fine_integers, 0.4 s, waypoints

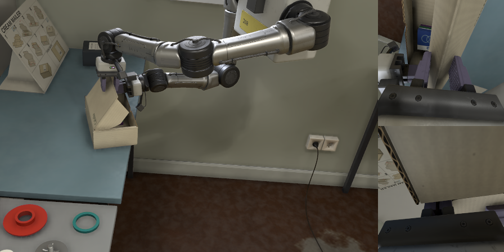R 562 -176 109, 99 -10 -12, 10 99 1, 2. L 599 -85 175, 6 0 -100, 99 -9 6, 33. Base. Camera 956 1243 965, -38 -73 -57, -91 40 10
56171,-17603,10881,965,16857,-679,227,59906,-8453,17480,22836,20963,749,3325,0,0,0

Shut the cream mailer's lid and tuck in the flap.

55986,-17511,10878,981,16814,-563,430,59936,-8394,16806,22572,20943,918,2972,-3,-1,0
